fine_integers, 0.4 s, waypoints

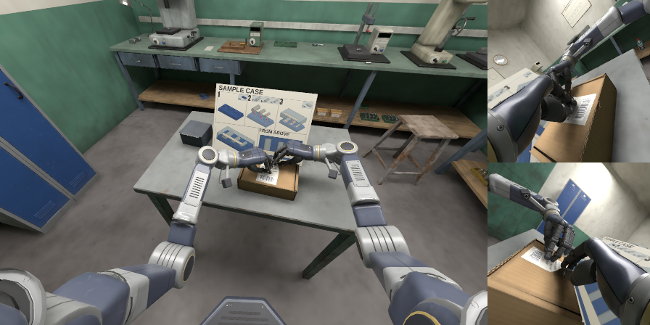R 599 -110 84, 11 65 -75, 17 73 66, 0, tips 16 38 124, 24 51 125, 6 51 125, -10 43 56, -22 42 51. L 561 -71 78, 17 -55 -82, -23 78 -58, 0, tips 15 -44 122, 24 -50 126, 7 -52 126, -10 -40 66, -22 -39 60. Base. Camera 113 3 594, 69 2 -73, 3 -100 0
59918,-11027,8444,3150,28834,10931,0,1614,3764,12445,2443,5081,12533,609,5115,12492,-1020,4287,5598,-2160,4156,5116,56137,-7097,7790,-4261,28746,-9158,0,1461,-4391,12247,2405,-4990,12552,664,-5242,12604,-975,-4013,6607,-2162,-3868,5954,0,0,0

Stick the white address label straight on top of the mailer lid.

59930,-11044,8368,3159,28840,10949,2277,1493,2460,12472,2467,6332,12520,586,6321,12464,-1017,4057,6239,-2160,4056,5516,56090,-7226,7115,-4246,28827,-9075,0,1662,-6105,11348,2108,-3897,12054,465,-3949,11906,-975,-4013,6407,-2062,-3968,5754,7,5,-1
